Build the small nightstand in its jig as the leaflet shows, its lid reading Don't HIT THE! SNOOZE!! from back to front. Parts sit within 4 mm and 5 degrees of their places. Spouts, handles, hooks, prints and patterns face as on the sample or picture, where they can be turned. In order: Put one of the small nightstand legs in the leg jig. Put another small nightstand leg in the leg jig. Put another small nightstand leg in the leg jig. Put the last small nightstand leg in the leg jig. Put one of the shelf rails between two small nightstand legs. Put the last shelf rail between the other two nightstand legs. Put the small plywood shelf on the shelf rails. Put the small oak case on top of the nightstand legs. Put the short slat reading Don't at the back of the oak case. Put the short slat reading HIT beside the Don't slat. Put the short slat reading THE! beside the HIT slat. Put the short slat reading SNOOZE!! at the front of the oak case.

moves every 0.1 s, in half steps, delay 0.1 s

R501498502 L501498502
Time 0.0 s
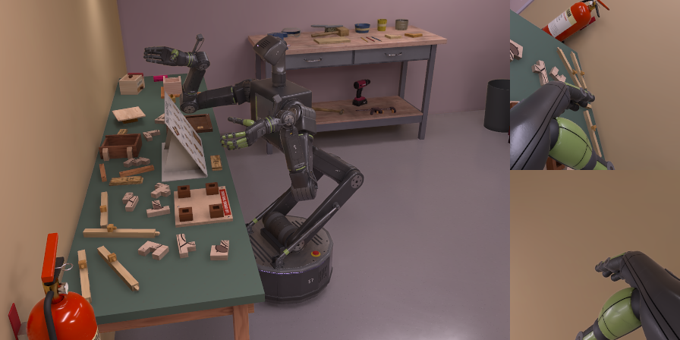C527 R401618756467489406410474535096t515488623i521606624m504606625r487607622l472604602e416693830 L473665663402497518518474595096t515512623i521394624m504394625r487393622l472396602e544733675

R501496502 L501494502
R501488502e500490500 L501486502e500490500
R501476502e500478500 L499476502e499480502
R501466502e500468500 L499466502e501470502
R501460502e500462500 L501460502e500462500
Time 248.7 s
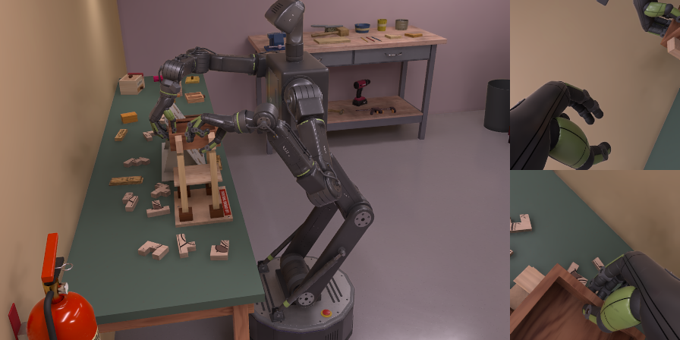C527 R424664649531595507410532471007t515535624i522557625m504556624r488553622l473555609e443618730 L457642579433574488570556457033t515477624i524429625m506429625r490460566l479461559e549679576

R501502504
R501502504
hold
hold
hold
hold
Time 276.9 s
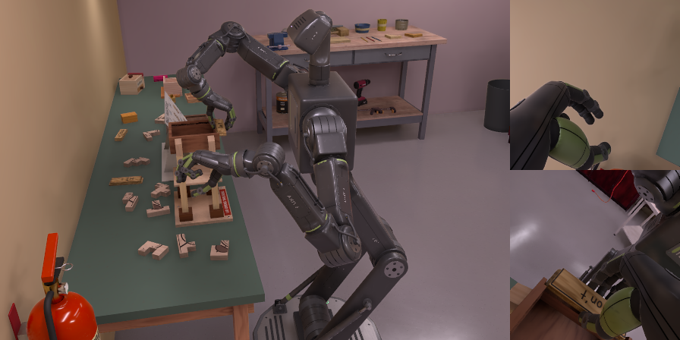C527 R467658658495599511596501529028t516524625i522567625m505566625r488563621l472564610e478591706 L458642515433574495565556449033t515477624i524429625m506429625r490460566l479461559e549679502

hold
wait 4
R504498504
R500498504500500498500
R496498502t499512497i499494499m499497498r500499500
R492498501
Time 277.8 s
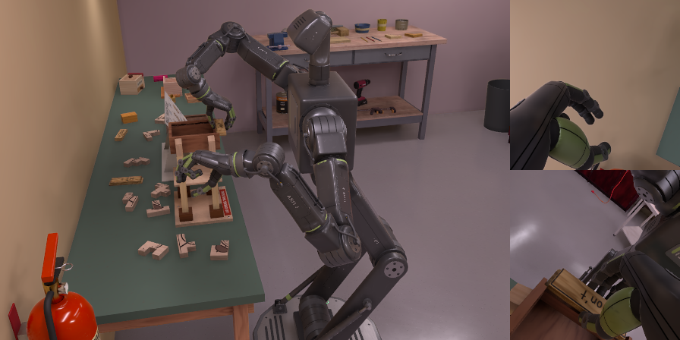C527 R467658658497599511596500529028t516524625i521567626m504566625r488563622l472564610e478592706 L458642515433574495565556449033t515477624i524429625m506429625r490460566l479461559e549679502

R490498501
R492498499
R494498500
R496498502
hold
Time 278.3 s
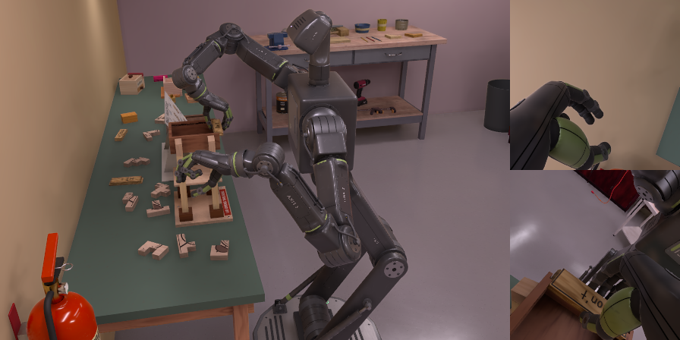C527 R464658658497599511596500529028t515524625i521568626m503566624r487564622l472564610e477592705 L458642515433574495565556449033t515477624i524429625m506429625r490460566l479461559e549679502

hold
R502498502t500511497r501497499
R502498502500498502500t500505499i500497499m500499499r500499500
R502496502500496504500t500499500i500501500m500501500r500501500
R504494500500496506500t500498500i500503500m500503500r500503500l500503500
R506494502499500510500t500496500i500504500m500504500r500505500l500505500
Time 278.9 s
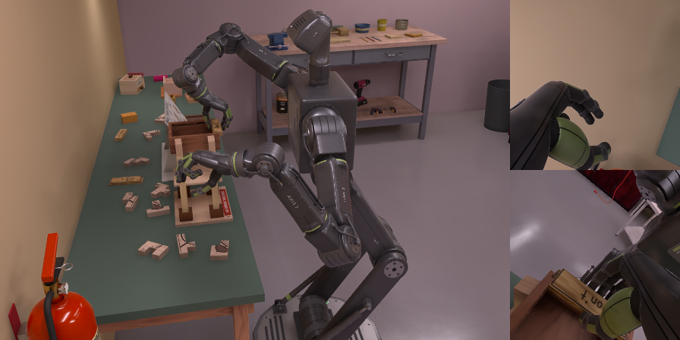C527 R464657658494599511595502531031t515522625i521569626m503567624r488565622l472565610e478592705 L458642515433574495565556449033t515477624i524429625m506429625r490460566l479461559e549679502

R506492502497500520500t500496500i500506500m500506501r500510500l500512500
R502490502494500526500t500498500i500504500r500508500e525478518
R484490499495500520500e514484505
R462494495497500512500e497496490
R446496492499500508500m501501500e487504481
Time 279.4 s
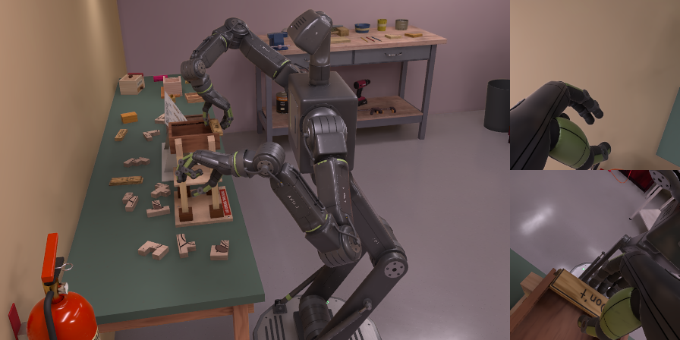C527 R461656657478597508593519530040t515519625i521574626m503573625r488575622l472576610e481588707 L458642516432574495565556449033t515477624i524429625m506429625r490460566l479461559e549679502

R440498492499500508500t500501500e486504477
R440498492497500510500
R442496492497500510500i500499500
R444496492499500510500
R442496492499500510500e486504471
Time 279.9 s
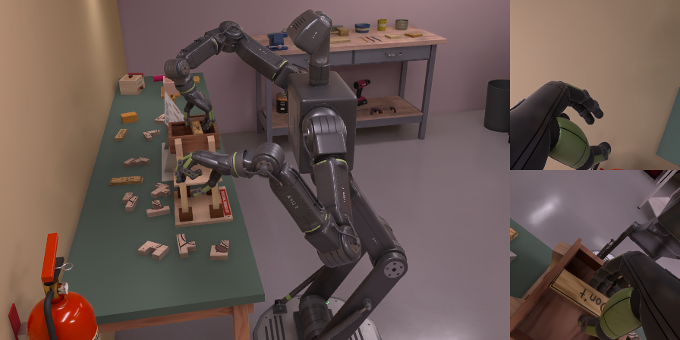C527 R443655654470595507592527530039t515520625i521574626m504574625r488575622l472576610e476591700 L458642515433574495565556449033t515477624i524429625m506429625r490460566l479461559e549679502

R440496492497500508500e484506469
R444496492e482510467
R454498495
R468500496
R486498499
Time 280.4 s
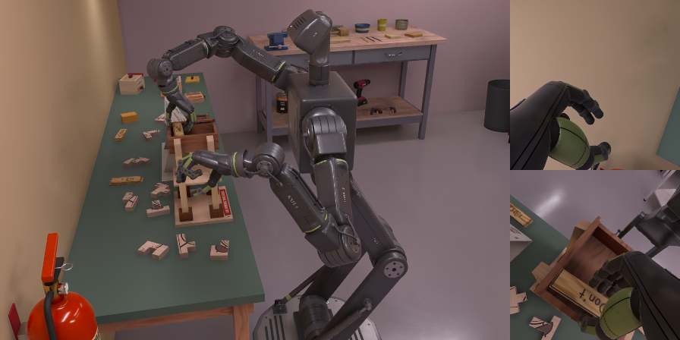C527 R429655651467594506591530529039t515520625i521574626m504574625r488575622l472576610e472593692 L458643515433574495565556449033t515477624i524429625m506429625r490460566l479461559e549679502

hold
hold
Ri500499499
R504496502
R516484505502498502500
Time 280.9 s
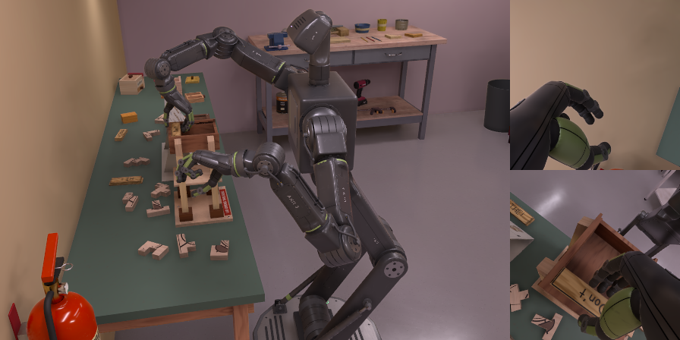C527 R429655651467594506591530530039t515520625i521574625m504574625r488575622l472576610e472593692 L458642515433574495565556449033t515477624i524429625m506429625r490460566l479461559e549679502

R528466508
R532444508
R528432506e522468504
R520436503e520470497
R514450503e512480495
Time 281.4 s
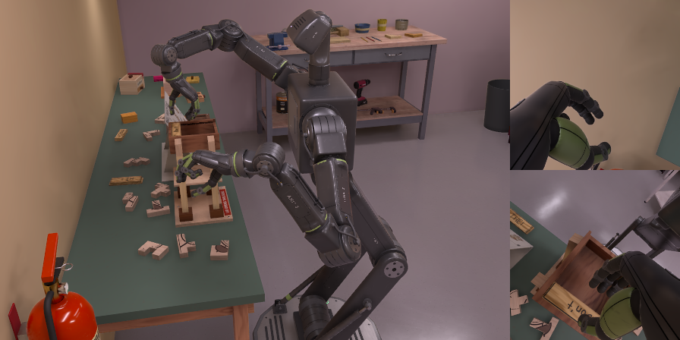C527 R435641652466594506590531531039t515520625i521574625m504574625r488575622l472576610e477586695 L458642515433574495565556449033t515477624i524429625m506429625r490460566l479461559e549679502

R508472503
hold
hold
hold
hold
B499496504
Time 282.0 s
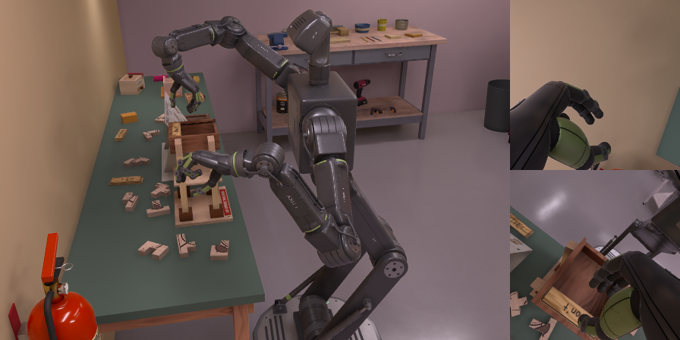C527 R436637652466594507590531531039t515520625i521574625m504574625r488575622l472576610e478585695 L458642515433574495565556449033t515477624i524429625m506429625r490460566l479461559e549679502

B497489511
B495481520
B493473528
R503498510 B491466536
B489459543
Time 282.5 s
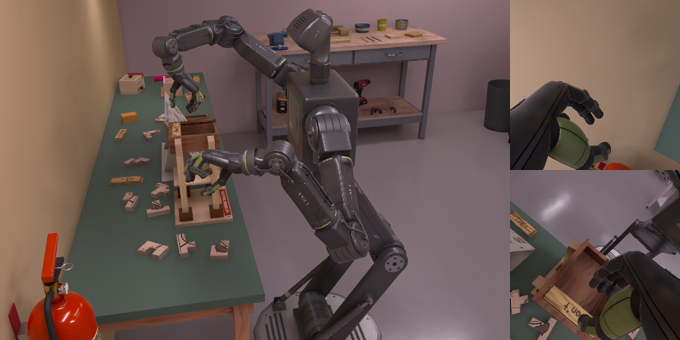C527 R435637653466594504588531537039t515520625i521574625m504574625r488575622l472576610e474585700 L467643518433574491568556454033t515477624i524429625m506429625r490460566l479461559e561679514

B488453549
B488448554
B487444559
B486439564
B485435568
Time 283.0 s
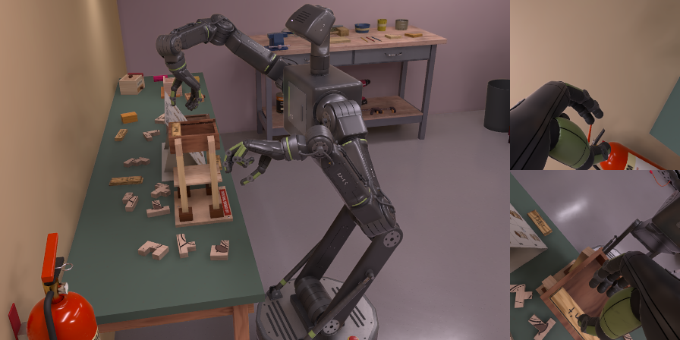C527 R434637657465594497579531554039t515520625i521574625m504574625r488575622l472576610e462585711 L493643531436574477576556469033t515477624i524429625m506429625r490460566l479461559e587679547

B485432570
B485432571
B485431572
B485432571
B485434569
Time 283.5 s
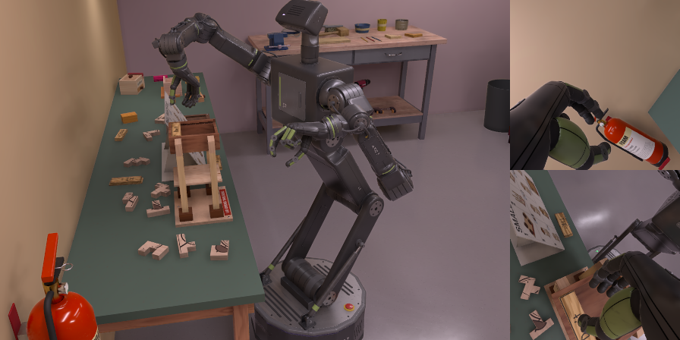C527 R432637663467594488561531573039t515520625i521574625m504574625r488575622l472576610e444585721 L522642557445574461582556490033t515477624i524429625m506429625r490460566l479461559e608679597

B486436567
B486438564
B487443559
B487448555
B488453550
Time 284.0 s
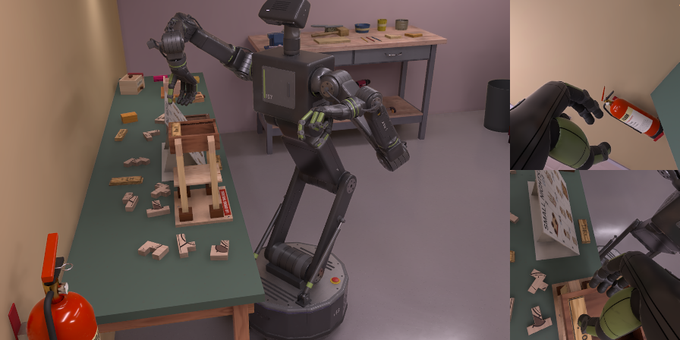C527 R429637666471594481544531585039t515520625i521574625m504574625r488575622l472576610e430585725 L540642583455574450582556509033t515477624i524429625m506429625r490460566l479461559e615679636

B490459543
B492466536
B493473529
B494481520
B497489512
